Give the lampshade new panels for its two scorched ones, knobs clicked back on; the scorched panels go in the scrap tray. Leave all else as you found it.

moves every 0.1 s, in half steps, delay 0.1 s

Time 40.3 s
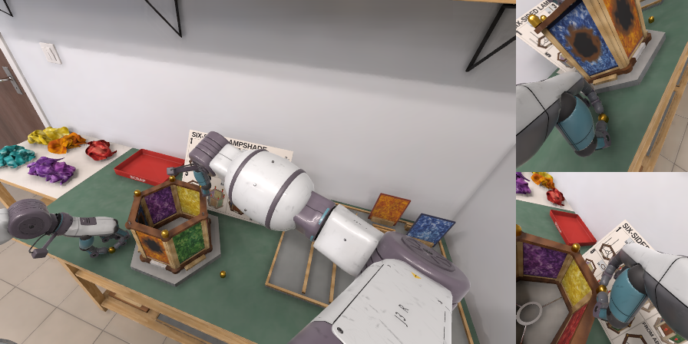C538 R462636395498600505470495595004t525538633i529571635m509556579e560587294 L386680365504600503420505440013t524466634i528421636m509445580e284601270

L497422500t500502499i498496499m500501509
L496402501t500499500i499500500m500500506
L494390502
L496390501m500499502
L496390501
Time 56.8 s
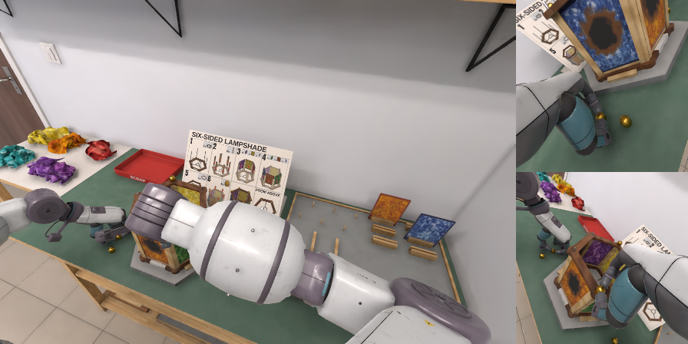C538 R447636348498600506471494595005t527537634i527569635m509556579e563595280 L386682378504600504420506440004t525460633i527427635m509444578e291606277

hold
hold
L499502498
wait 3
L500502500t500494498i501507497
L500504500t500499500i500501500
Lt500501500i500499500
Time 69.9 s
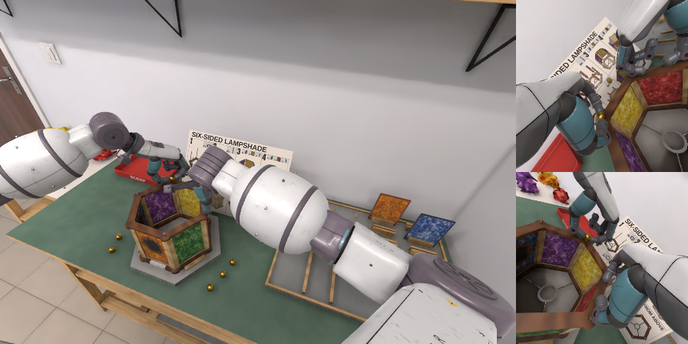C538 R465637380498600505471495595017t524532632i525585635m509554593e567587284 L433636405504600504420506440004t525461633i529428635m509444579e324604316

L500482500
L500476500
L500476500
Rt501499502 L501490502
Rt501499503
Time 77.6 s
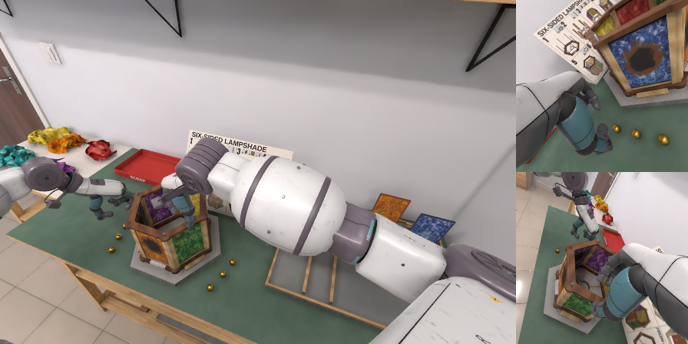C538 R456626357500600500435500576042t522527653i533589654m509589654e573577282 L386663390504600503421505440018t524469633i525415635m509446593e292602286

Rt500499500i501500500m501500500
Rt500501500i500499500m500499500
Rt500506499i500496500m500496500
Rt500500501i500499500m500499500 Li500500501
Rt500505499i500498499m500498499 Lt501504506i500494509m499500508
Rt501509498i499496499m500496499 Lt500518517i501478518m498490533
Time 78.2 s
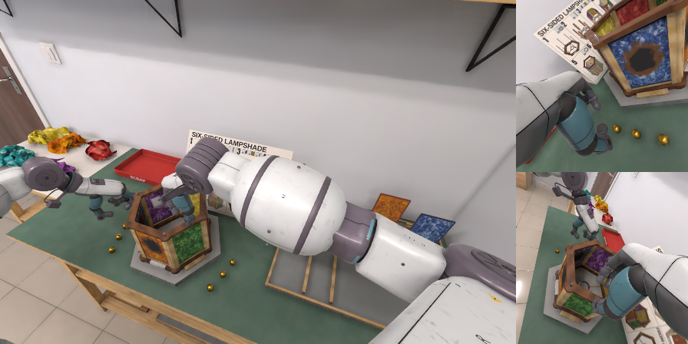C538 R456626357500600500435500576034t522531653i534586654m509586654e573577282 L386663390504600503420505440018t524469633i525414636m509446593e292602286

Rt501516496i499493499m499493498 Lt501530520i505464517m499457555
Lt498535512i505466508m501429550
Rt500507498m500497499 Lt498528502i507483501m502436527
Rt500502500 Lt497516498i505495499m502467505
Li503497499m501487500
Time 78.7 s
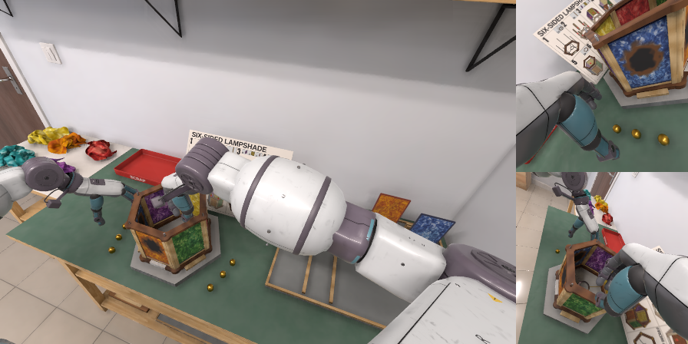C538 R456626357500600500435500576012t523546649i533579653m509579652e573577282 L386663390504600503420505440113t523509653i532374654m508377655e292602286

Li501496499
Rt499486504i501504502m500504503 Li500498500
Rt499483504i501508502m500507503 Li500499500
Rt499484503i501508501m500507502
Rt500501500i500499500m500499500
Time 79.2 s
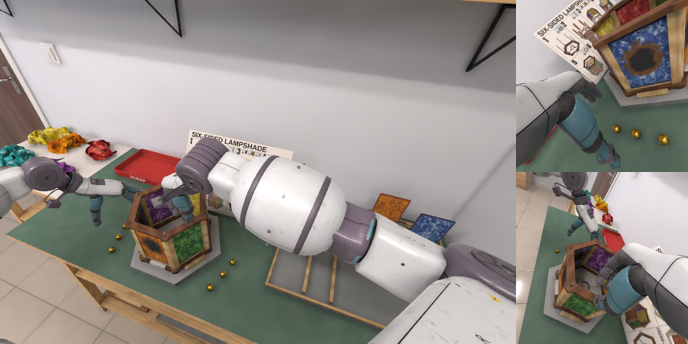C538 R456626357500600500435500576030t522533653i534584655m509584655e573577282 L386663390504600503420505440119t521513652i533371654m509370655e292602286

R499510498t500508500i500494500m500494500
R497522500t500508500i500495500m500494500
R498534501t500505500i500494500m500495500
R498538501t500504500i500494500m500494500
R500534500t500504500
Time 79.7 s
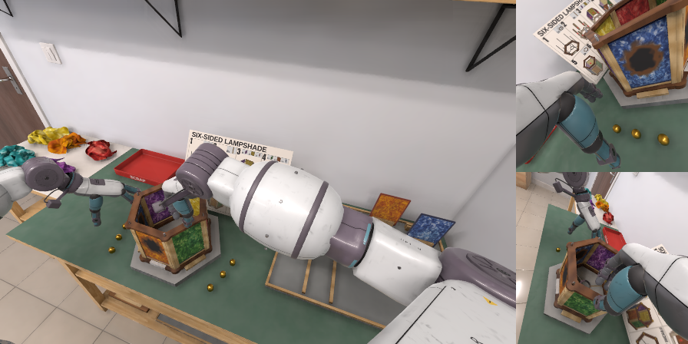C538 R456631357500600499435500576019t522539653i534579655m509579655e572580281 L386663390504600503420505440119t521513652i533372654m509370655e292602286

R500528500t500504500i500494500m500494500
R500520500t500500499i500494500m500494500
Rt501509497i499496498m500496498e501498502
Rt502520494i498493497m499493496
Rt503530490i498490495m499490494
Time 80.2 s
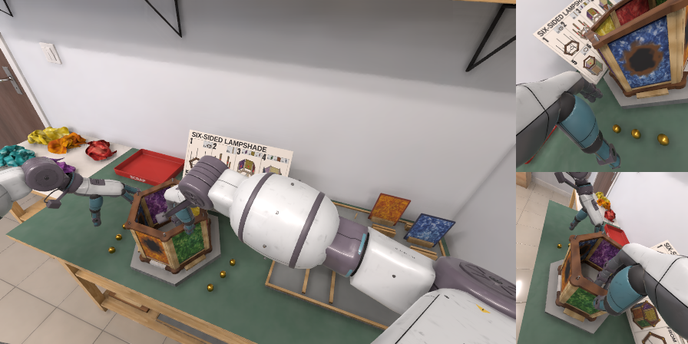C538 R456636357500600500435500576016t521538654i534574655m509574655e572581281 L386663390504600503420505440119t521513652i533372654m509370655e292602286

Rt503529490i498489496m499489494
hold
Ri498488496
Rm499488495
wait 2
R500496500505500503500
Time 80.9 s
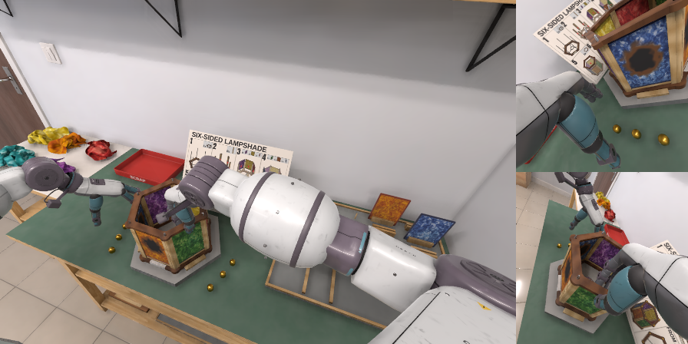C538 R456636356500600500435500576014t521540653i534574654m509575654e572581281 L386663390504600503420505440119t521513652i533372654m509370655e292602286

R502492499509500508500
R502484499508500506500
R500478500
R500484500
hold
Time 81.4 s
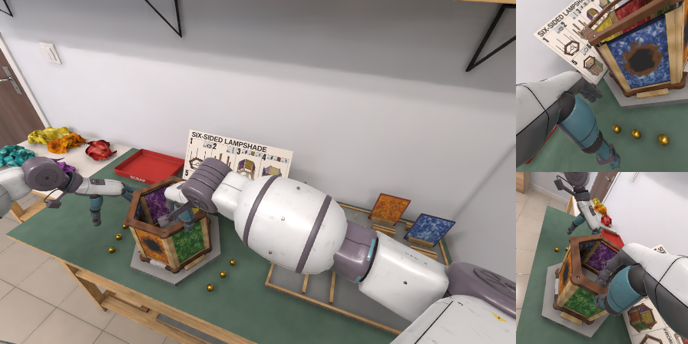C538 R456633356497600505435494576014t521540653i534575655m509575655e574580278 L386663390504600503421505440119t521513652i533372654m509370655e292602286

hold
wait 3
R498500501
R498498501
hold
hold
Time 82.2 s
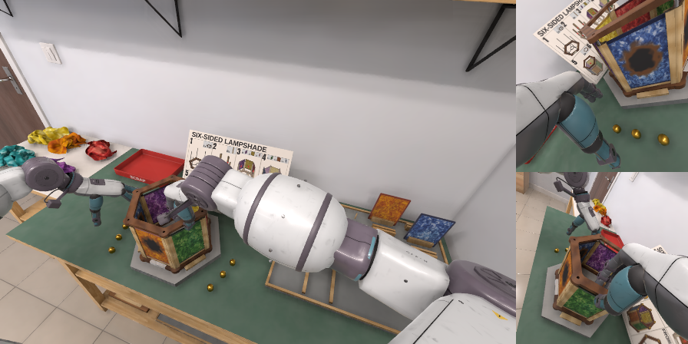C538 R456632356497600504435495576014t521540653i534575655m509575655e574580278 L386663390504600503420505440119t521513652i533372654m509370655e292602286

Rt504526491i498487495m499487493
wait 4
R500484500501500502500 Lt500496501i500501500
R505470496503500503500 Lt500490501i500504500m500504499
R524472495 Lt500487501i500507500m500507499
R549486489 Lt500487501i501506499m500510500
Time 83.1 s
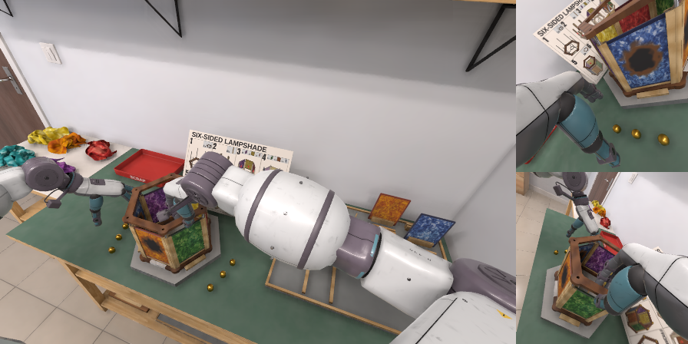C538 R457628356496600505435493576014t521540653i534575655m508575654e577578276 L386663390504600503421505440110t522507653i533378656m509373654e292602286

R578494486 Lt500489500i501505498m500510500
R598498482 Lt500489500i500506499m500511500
R606500482 Lt500489500i500508500m500511500
R606500482e547432420 Lt500489500i500510500m500511500
R605500481e541430422 Lt500489500i500510500m500511500
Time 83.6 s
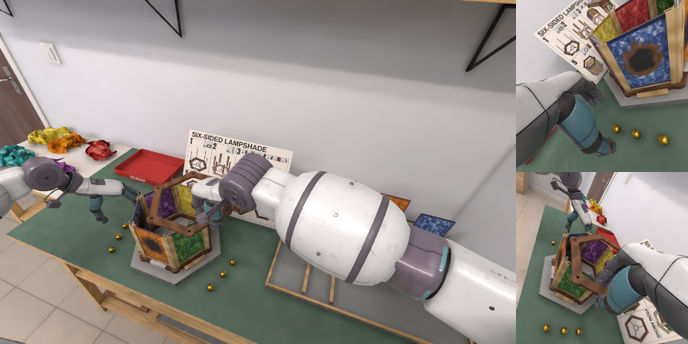C538 R480627352495600506435493576014t521540653i534575655m508575654e590563257 L386663390504600503420505440079t522489653i534389655m509389654e292602286

R605500481 Lt500490500i500510500m500511500
R606502482 Lt500491500i500511500m500511500
R608500484 Lt500492500i500511500m500511500
R608500481 Lt500492500i500511500m500511500
R606500479 L500498500t500492500i500511500m500511500
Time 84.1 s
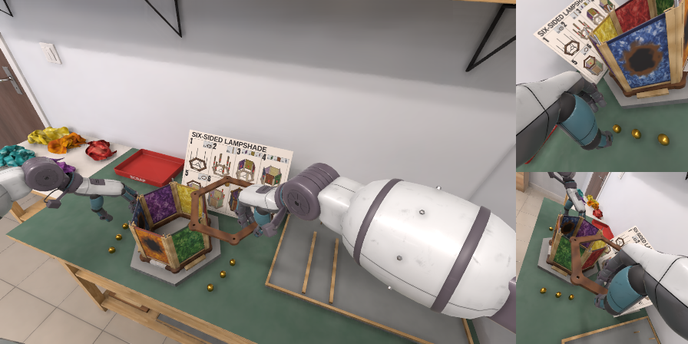C538 R509627348495600506435493576014t521540653i534575655m508575654e597547237 L386663390504600503421505440048t522475653i534406655m509407654e292602286

R605500481 L500480500500496500500t500492500i500511500m500510500
R605500484 L500458500500494500500t500497499i500503499m500502499
R606500482 L498432501500490500500t500502500i500501500m500501500
R605502481 L500412500500486500500t499500500i500502500m500502500
R605502481 L503400500500484500500t500498500i500501500m500501500
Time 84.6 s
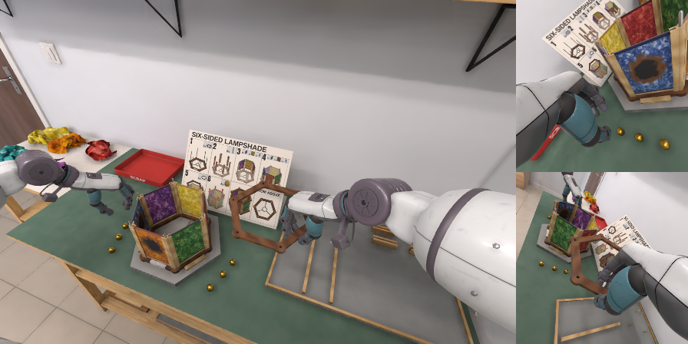C538 R538627343495600506435493576014t521540653i534575655m508575654e599534223 L385652390504600504424506435033t521469653i534415654m509415654e289598286

R605502481 L504398499500484500500t501487497i499506498m500505498
R606502482 L511400491500482500500t500498500i500502500m500502500
R603508482 L521406482502480499500t500498500i500501500m500501500
R599526483 L542424463502478499500t501493498i500504499m500503499
R591546483 L561446448500478500500t500502500i500499500m500499500
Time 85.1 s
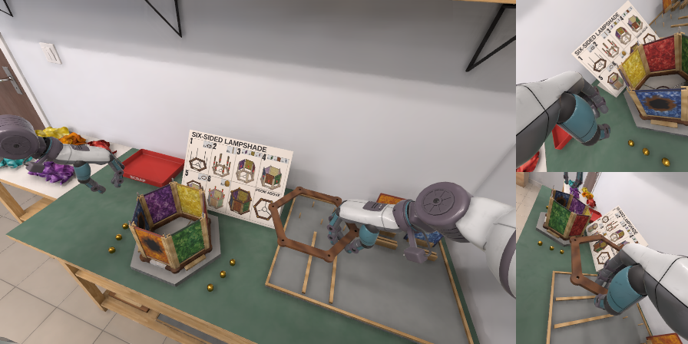C538 R566628338495600505435493576014t521540653i534575655m508575654e599528217 L389626387504600506437507423023t522463652i533419654m509419654e287595289

R569572488 L574472439500480500500t500496499i500502500m500502500
R547590494 L577492436500482500500t499507502i500497501m500498502
R523604496 L577504433500482500500t500501501i500499501m500500501
R508606501 L579506432501482502500t500505502m500499501
R498606501 L579506432501482502500m500499500
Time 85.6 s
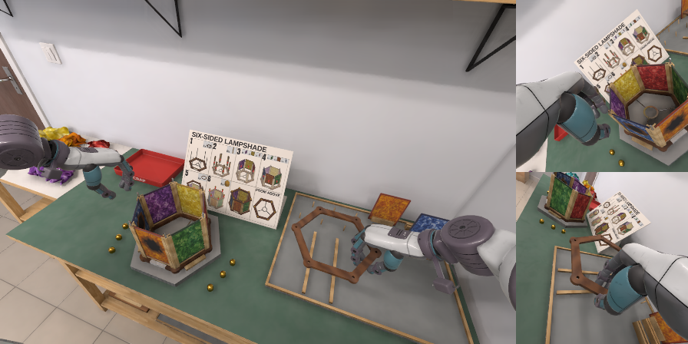C538 R580650336495600505435493576014t521540653i534575655m508575654e599538224 L409621371504600507453508412023t522463653i533419655m509419654e300607291

R497602500e495550534 L579508432500484500500
R497586500e495542534 L577510433500484500500
R498564501 L570514437500484500500
R499546498 L549522455500490500500
R499530498 L526526475500496503500e526518493
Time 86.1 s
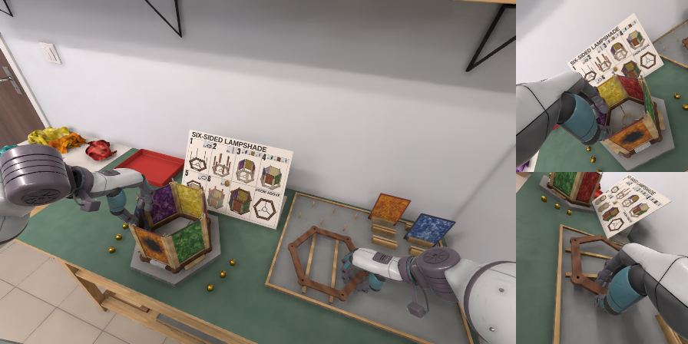C538 R580674336495600505435493576014t521540653i534575655m508575654e597550232 L429624354504600508467509406026t522466654i533419655m509419654e319622291

R498514501 L509518489500498503500e509506498
R497508500 Le502502499
Rt502525492i498486495m500487495 L501504502
hold
hold
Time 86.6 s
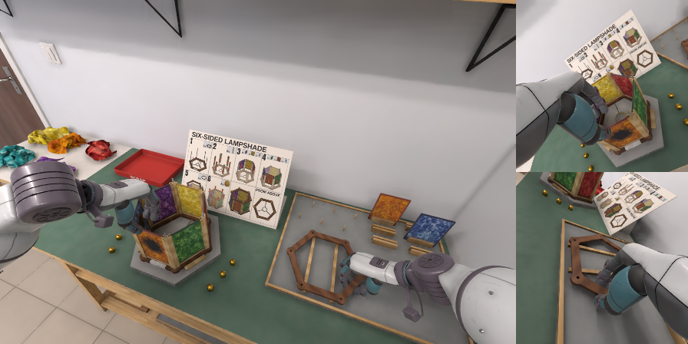C538 R580675336496600505435494576014t521540653i534575654m509575655e597550232 L431627352502600508469508405026t522466654i533419655m509419654e320622291

hold
hold
hold
L501498502
L503496503
hold
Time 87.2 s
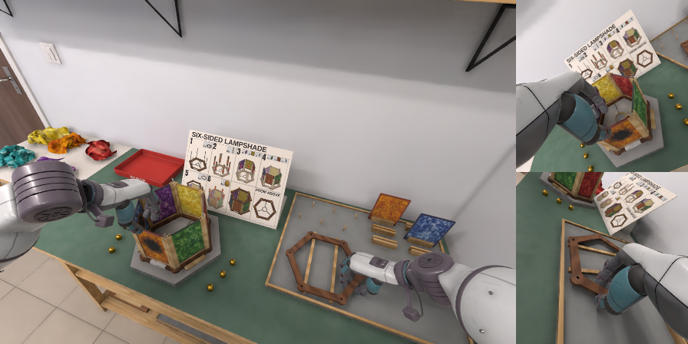C538 R580675336496600505435494576014t521541653i534575654m509575655e597550232 L431626352502600508468508405026t522466654i533419655m509419654e321622291

hold
hold
R501500502500500500500
Rt504525492i497486495
hold
hold
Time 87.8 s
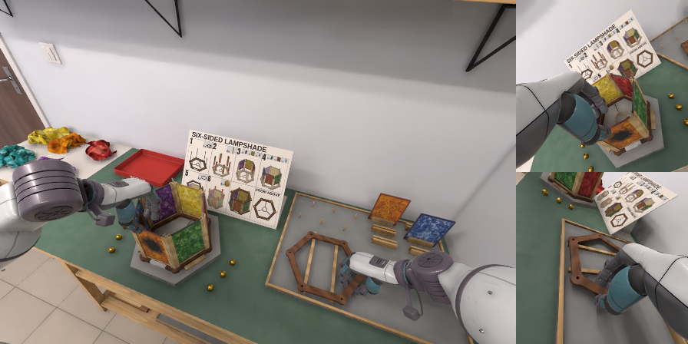C538 R581675336496600504435494576014t521540653i534575654m509575655e597550232 L431626352502600508468508405026t522466654i533419655m509419654e321622291

hold
R500500500500500500500
hold
hold
hold
Rt503520494i498489496m499489495 L499522498t500497500i500502500m500501500
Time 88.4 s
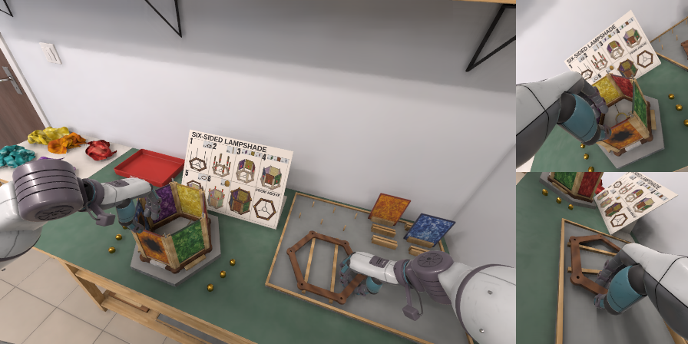C538 R581675336497600504435495576014t521540653i533575655m509575655e597550232 L431626352502600508468508406026t522466654i533419655m509419654e321622291

Rt501508498i499496499m500496498 L497544500500500497500t500493500i500505500m500505500
Rt500499500i500501500m500501500 L499560498i500506500
L497564500t500494500i500506500m500505500
Rt500499500 L499558498t500494500i500506500m500505500
Ri500501500m500501500 L500546500t500494500i500506500m500505500
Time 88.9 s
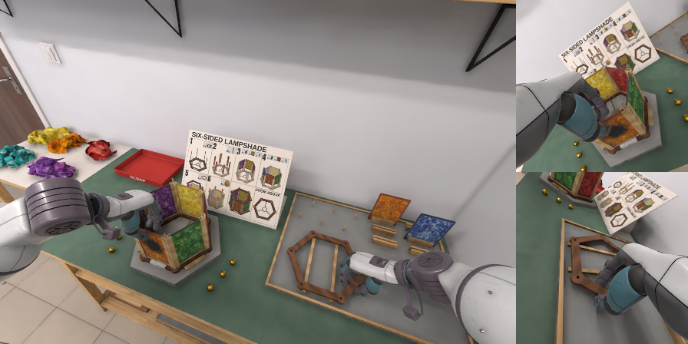C538 R581675336497600504435494576018t521538653i533577655m510577655e597550232 L431639352503600508469509405013t522458654i533426655m509424654e318625283

Rt500498500i500502500m500502500 L502526499t499494500i500506500m500505500
Rt500494499i500507499m500507499 L500510500i500506500m500505500
Rt500490499i500509499m500509499 Lt500500499i500505499m500505500
R500498500t500493500i500507500m500507500 Li500502499m500505500
R500482500501500502500t500497500 Lt500496499i500503499m500500499
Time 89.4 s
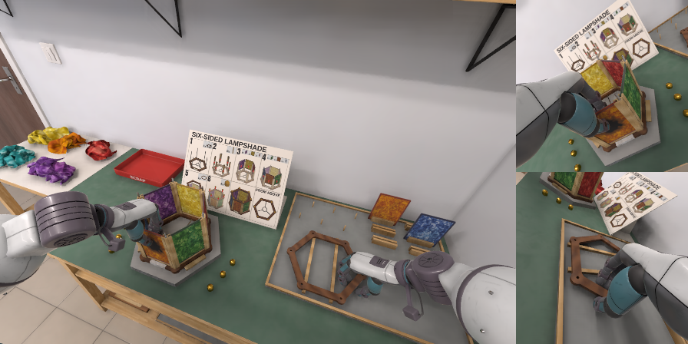C538 R581675336496600504435494576032t521531653i533584654m510584654e597550232 L431644352504600508469509406002t521455654i534433655m509432655e317625281

R500460500503502503500 Lt501488497i499504499m500501498
R505434509501506502500t500501500 Lt501481495i498507498m499504497
R515416521501510502500i500499500 L500498500t502479493i498509497m499507497
R532420544501522502500 L500488500i498510496e500494513
R548440562500532500500 L500476503
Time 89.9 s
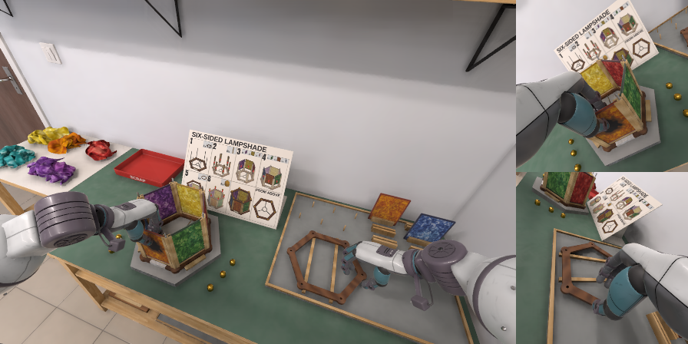C538 R583660339496600506440492580035t521530653i533586655m510586655e598542227 L431643352504600508469509405000t521452654i534433655m508432654e317625282

R554450572501536502500 L500458503
R556448574501538502500 L501440502
R556446574501540502500 L500422500
R554448572503538500500 L501410502
R557452575503538497500 L501406502e528482557
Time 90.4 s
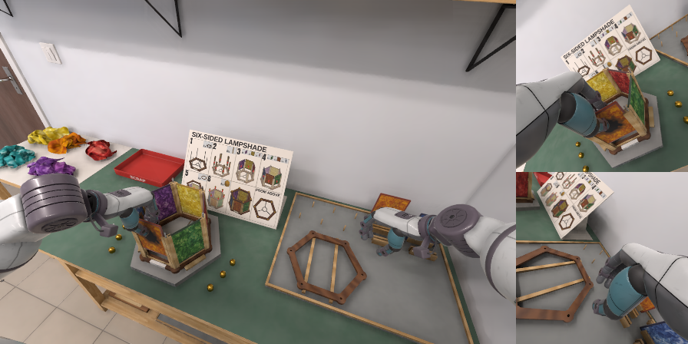C538 R597645359496600508471491595035t521530653i533585654m510586655e598542232 L431628352504600509469509405000t521452654i534434655m508433654e320623290

R557460578502538499500 L501404502498500501500e529478562
R561466582502538499500 L500406503e535478562
R566472586502538499500 L501410502e537478558
R564482587502536499500 L500428500e532480549
R566488589503534497500e484520580 L500448500
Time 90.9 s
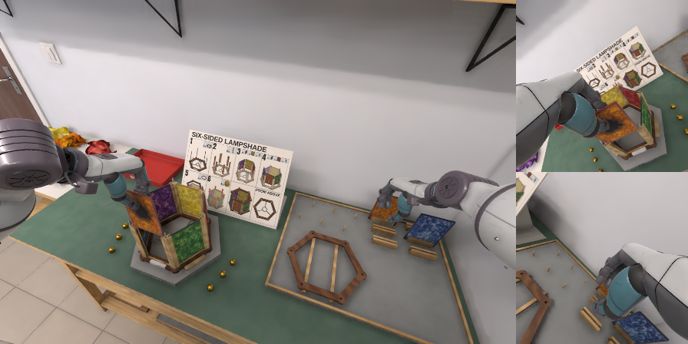C538 R614635381499600510506490599035t521530653i533585654m510586655e596547247 L431603352504600509469509405000t521452654i534434655m509432654e328617305

R564502587503534497500e478524588 L500476500
R563504585503530497500e472526590 L500490500
R549506566502522496500
R532510544499516496500
R517504523
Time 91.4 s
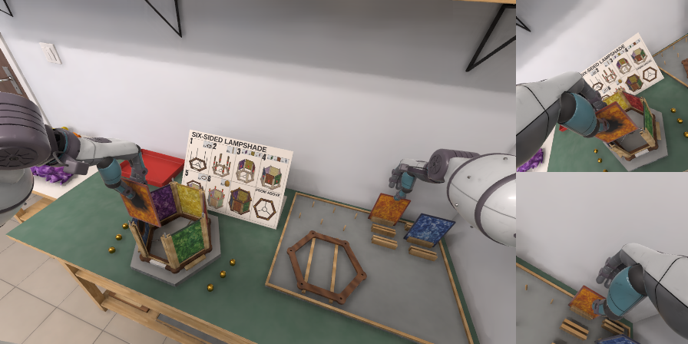C538 R629636401501599511531490594035t521530653i533585654m510586655e589553268 L431599352503600508469509405000t521452654i534434655m509432654e330616308

hold
R502502499
R502502499502502499500
hold
hold
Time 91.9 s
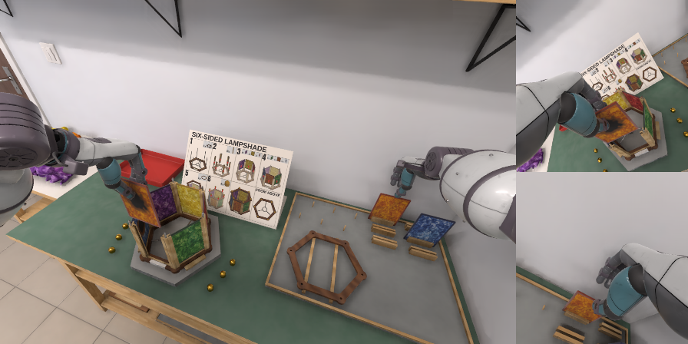C538 R630636403502599511534489593035t521530653i533585654m510586655e589553269 L431599352503600508469509405000t521452654i534434655m509432654e330616308

hold
hold
hold
L499500498
hold
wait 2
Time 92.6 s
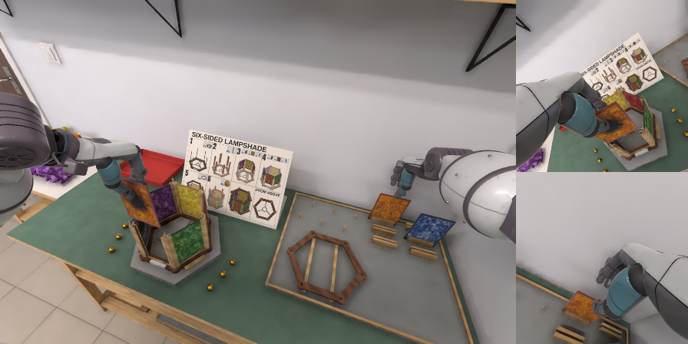C538 R630636403503599511534489593035t521530653i533585654m510586655e589553269 L430599352503600508469509405000t521452654i534434655m509432654e330616307

R509514498497498497500t500503500i500497500m499496499 L484500512503500500500
R515530495493496495500t500504500i500495500m499494499 L463500527506500498500
R510548496495498497500t500504500m500494500 L439502545510500496500
R504554499t500504500i500495500m500496500 L421500558512500495500
R500560500t500503500i500495500m500496500 L412500563513500494500
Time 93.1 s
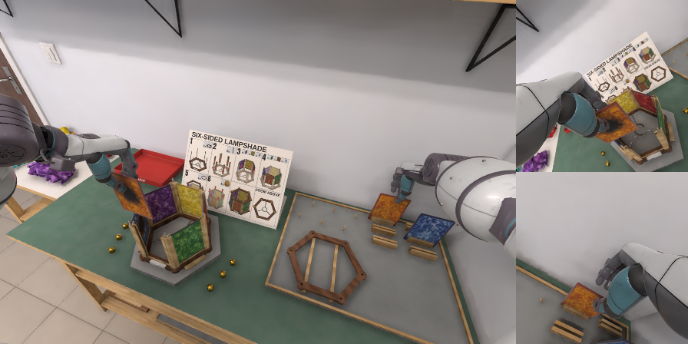C538 R632645403504600508532491594025t522535653i533580655m509580654e586558272 L419599361505599514469515406000t521452654i534434655m509432654e315613301

R502558499t500503500i500495500m500495500 L410500564516500494500i497510496m500508496
R500550500t500503500i500495500m500495500 L412502563516500494500
R502538499t500504500i500495500m500495500 L412502563515500495500e414460440
R498520501t500504500i500495500m500495500 L412502563515500495500e421458442
R500508500t500504500i500495500m500495500 L411502566516500494500e432460443
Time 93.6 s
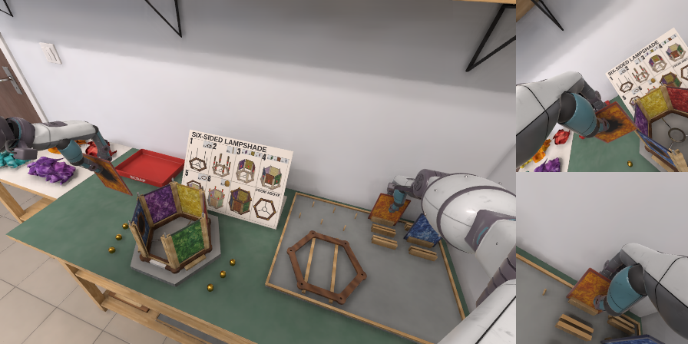C538 R632656403505600508532491594012t522540653i534572655m509573654e583564276 L395599378509596527469528409000t521452654i533434655m509433654e292603285

Rt500504500i500495500m500495500 L415508570516500494500e444468448
Rt500504500i500495500m500495500 L421514574516500494500
Rt499504500i500495500m500495500 L430522579516500494500
Rt499504500 L440530583516498494500
Rt500502499i500498499m500499499 L451540587516498494500
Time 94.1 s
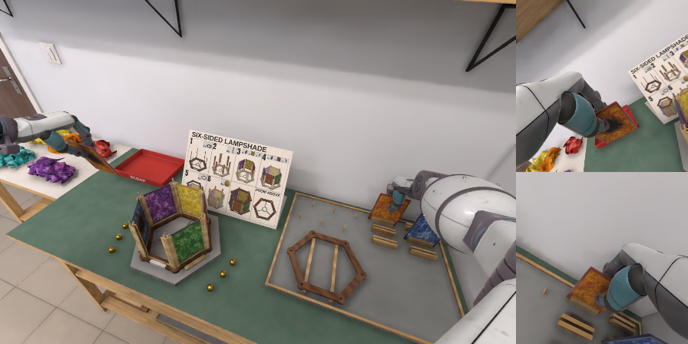C538 R632656402505600508532491594001t521544654i534566655m509566655e583564276 L374603399514591540471542414000t521452654i533434655m509433654e283597275

Rt501509497i499496498m500497498 L461548589516500494500
Rt502515494i498493496m499494496 L472554590517500496500
Rt502517494i498492497m499493496 L482558589517500496500
Ri498492497m499492496 L492564589516500494500
L495566589516498494500
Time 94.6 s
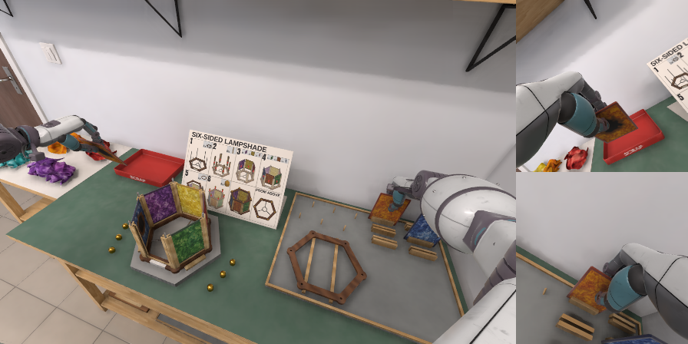C538 R632657403505600508532491594000t522546652i534565654m509566654e582564276 L367617424518584552473555421000t521452654i533434655m510433654e290604279

R500492500i498491497 L496566588516498494500
R499482498 L496566588515500495500
R500468497e512476490 L496564588515500495500
R502460499 L496566588515500495500
R500460503 L499566588515500495500
